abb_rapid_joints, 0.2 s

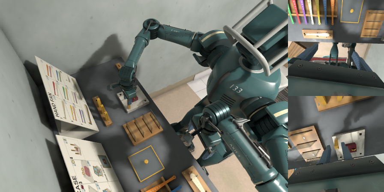R joints 91 45 -100 98 -91 81 41, 478 -214 890, 0 0 -100, 20 -98 0, 33. L joints 115 52 -87 130 116 -97 80, 307 172 1071, 0 0 -100, 0 -100 0, 110. Torso joints 369. Base. Camera 622 386 1768, -22 -55 -81, -95 32 4
T_ROB_R: MoveAbsJ [91.0,45.4,-99.8,97.9,-90.8,81.0,40.9], vmax, fine, tool0;
T_ROB_R: g_MoveTo 33.4;
T_ROB_L: MoveAbsJ [115.2,52.0,-87.4,129.7,116.4,-97.0,79.7], vmax, fine, tool0;
T_ROB_L: g_MoveTo 110.0;
Set_torso [369.3];
Set_base [0.0,0.0,0.0];

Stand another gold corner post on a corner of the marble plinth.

T_ROB_R: MoveAbsJ [93.6,40.5,-100.2,89.8,-87.4,82.4,37.3], vmax, fine, tool0;
T_ROB_L: MoveAbsJ [115.3,52.0,-87.4,129.4,116.6,-97.1,79.5], vmax, fine, tool0;
Set_torso [367.7];
